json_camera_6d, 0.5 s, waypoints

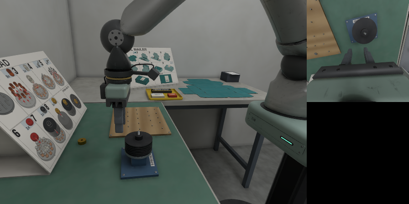R -91 61 469, -4 94 35, 4 35 -93, 36. Base. Camera 1133, 4 -94 -35
{"arm": {"position": [-0.091, 0.061, 0.469], "rotation": [0.998, 0.022, 0.052, 0.041, 0.353, -0.935], "gripper": 0.036}, "base": [0.000, 0.000, 0.000]}

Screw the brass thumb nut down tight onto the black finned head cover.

{"arm": {"position": [-0.138, 0.064, 0.491], "rotation": [0.807, -0.174, 0.565, 0.589, 0.306, -0.748], "gripper": 0.036}, "base": [0.000, 0.000, 0.000]}
